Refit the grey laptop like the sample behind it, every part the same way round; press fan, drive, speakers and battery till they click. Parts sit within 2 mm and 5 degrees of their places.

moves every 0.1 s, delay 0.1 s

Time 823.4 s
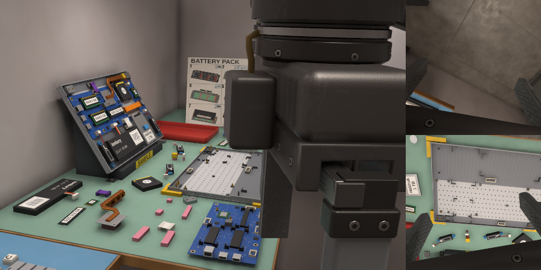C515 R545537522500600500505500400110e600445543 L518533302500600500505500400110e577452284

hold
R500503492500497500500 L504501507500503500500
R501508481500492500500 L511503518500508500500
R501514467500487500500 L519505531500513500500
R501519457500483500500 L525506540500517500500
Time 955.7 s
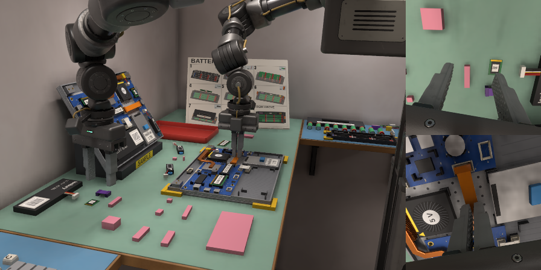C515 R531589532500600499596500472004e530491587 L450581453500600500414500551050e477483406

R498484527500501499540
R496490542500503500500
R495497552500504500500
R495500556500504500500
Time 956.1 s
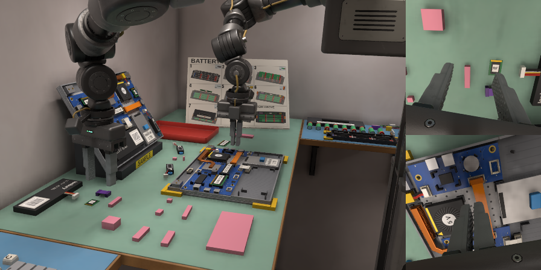C515 R529583544500600500595500470017e537486600 L451580452500600500414500551050e477483406

R495500557500504500500e532487539
R495499556500504500500e532486536
R494500556501504500500e531489531
R495505554501504500500e529494525
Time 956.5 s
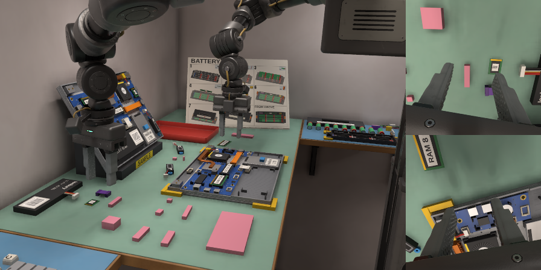C515 R527583566500600500594500465044e549481615 L451580453500600500414500551050e477483406

R495510548500503500500e525496520
R497510536500502500500e518500513
R498507523e510500507
R499503510e505501503
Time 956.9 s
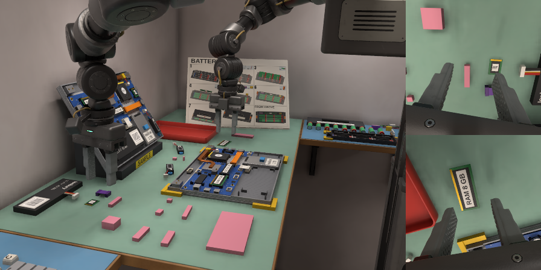C515 R525587583500600500592500462044e557481621 L451580453500600499414500551050e477483406

R499500503
R500500500500501500500
hold
hold
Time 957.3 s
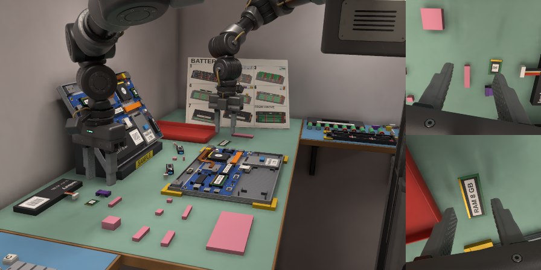C515 R525587585500600500592500461044e557481621 L451580452500600500414500551050e477483406

R500510500
R500520499
R500523499
R500519499
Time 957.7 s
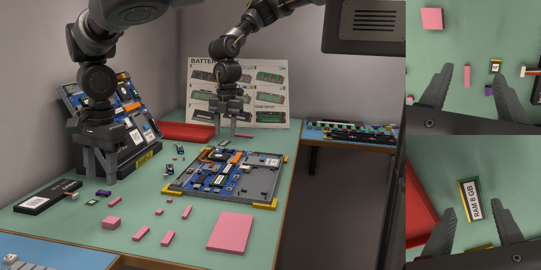C515 R525592585500600500592500461044e557485620 L451580453500600500414500551050e477483406

R500513500
R500508500
R500503500
hold
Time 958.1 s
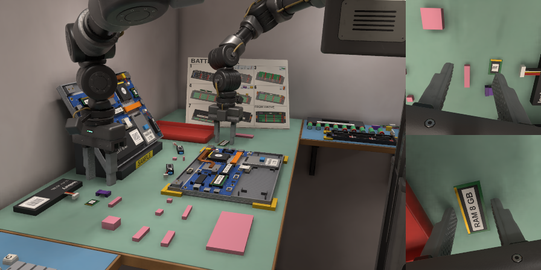C515 R524597585500600500592500461044e557488619 L451580453500600500414500551050e477483406

hold
R500500500500501500482
hold
hold
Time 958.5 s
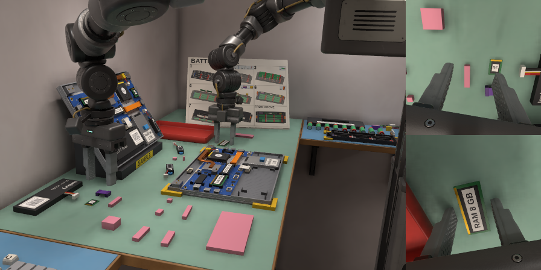C515 R524597585500600500592500460040e557488619 L451580453500600500414500551050e477483406

hold
R500500500500500500494
hold
R500497500
R501493500
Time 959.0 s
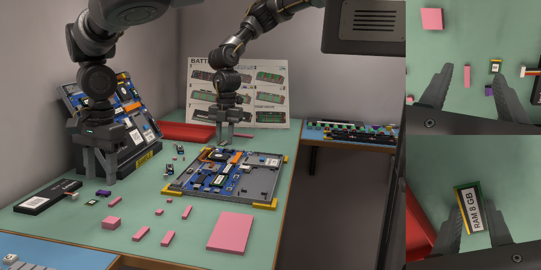C515 R524597585500600500592500460029e557487619 L451580453500600500414500551050e477483406

R500485500
R500477500
R498474493500499500500e496483502
R496476480e487485495
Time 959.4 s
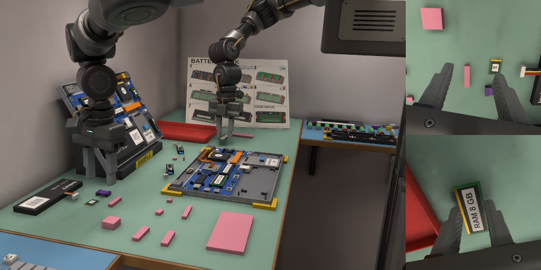C515 R524589584500600500592500460029e557483621 L451580453500600500414500551050e477483406

R493483466500498500500e477493485
R489491454500498500500e469502475
R488497447500498500500e465506469
R487500445500498500500
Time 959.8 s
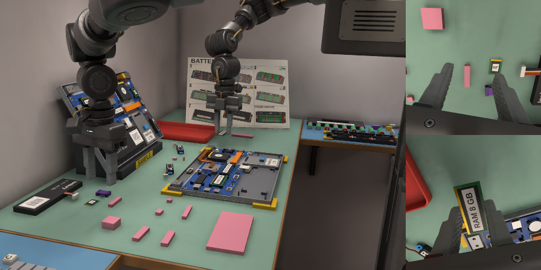C515 R521584568500600500593500462029e546482612 L451580453500600500414500551050e477483406

R488500445500498500500
R488500445500498500500
R488500446500498500500
R487500446500497500500e470505454
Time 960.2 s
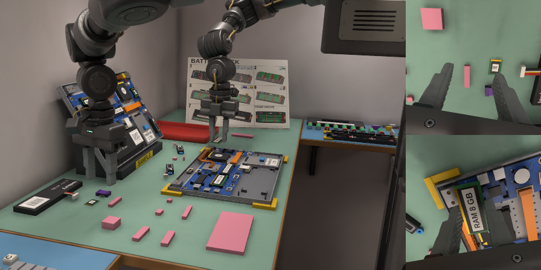C515 R516585546500600500594500465029e534485596 L451580453500600500414500551050e477483406

R488500446
R488500445500498500500
R488500445500498500500
R487499446500497500500
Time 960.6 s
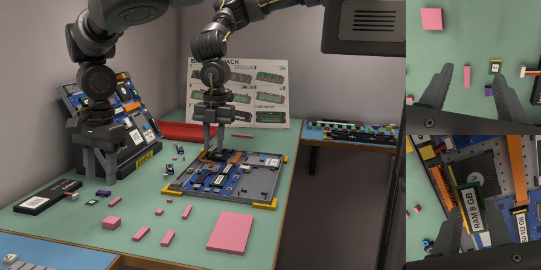C515 R512585525500600500595500468029e524488577 L451580452500600500414500551050e477483406

R487499446
R488500445500498501500e487501447
R489503447500498501500
R489507451500498500500
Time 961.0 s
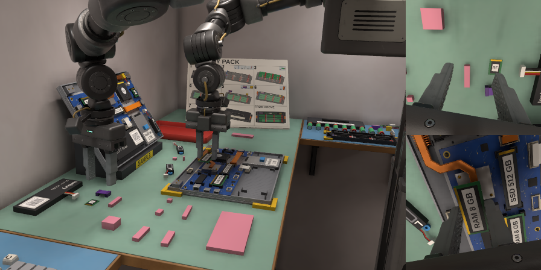C515 R507585503500600500596500471029e520489556 L451580453500600500414500551050e477483406

R491509461500498500500
R494507473
R496505485
hold
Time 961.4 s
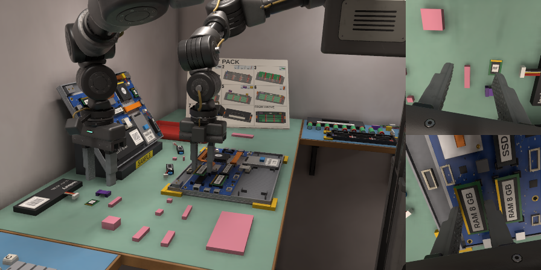C515 R505588491500600501596500473029e520492543 L451581452500600500414500551050e477483406

R500500499
hold
hold
R499505500
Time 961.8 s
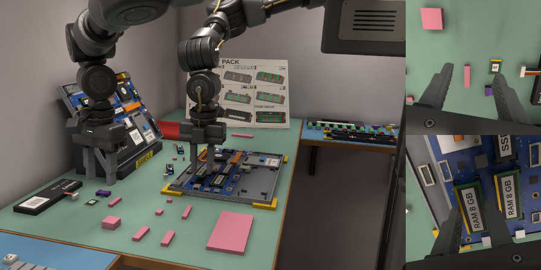C515 R505588491500600500596500473029e520492543 L451580453500600500414500551050e477483406

R499509499
R500510499499500500500
R500507499
R500506501
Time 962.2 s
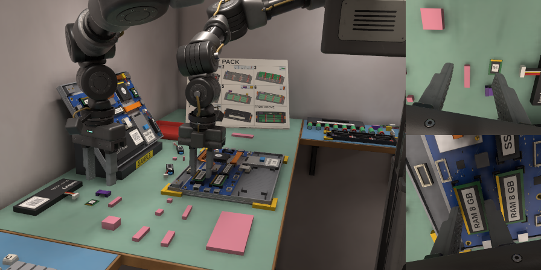C515 R505591490500600500596500473029e520494542 L451580452500600500414500551050e477483406

R501505500
R501504500
hold
R500503500
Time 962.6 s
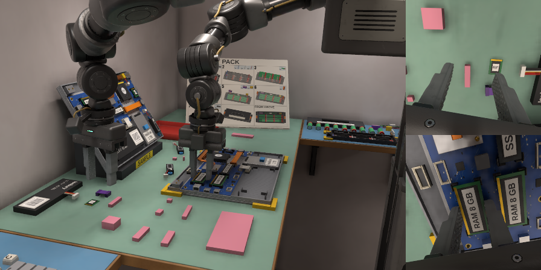C515 R505592491500600500596500473029e521495542 L451580453500600500414500551050e477483406

hold
hold
R500502500500500500510
R500502500500500500506
hold
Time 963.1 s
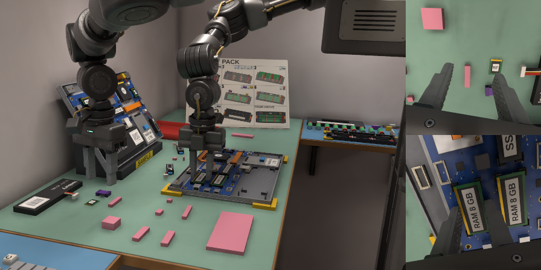C515 R505592491500600500596500473035e521495541 L451580453500600500414500551050e477483406

hold
R500497500
R500493500
R500487501
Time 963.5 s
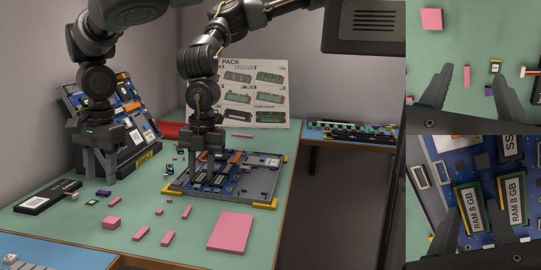C515 R505592490500600500596500473035e521494542 L451580452500600500414500551050e477483406

R500483501
R499481508500499500500
R496483521500496500500
R491488538500493500500e497483534
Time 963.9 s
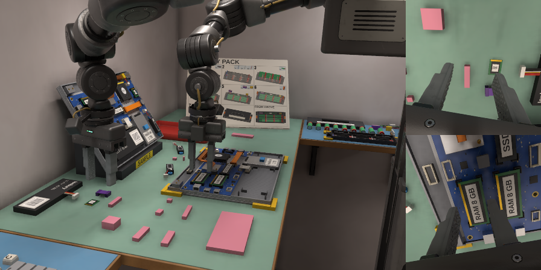C515 R504585494500600500597501475035e519490546 L451580452500600500414500551050e477483406

R488495551500490500500e500485542
R487499559500489499500e503486546
R486500561500489499500
R486500561500489500500
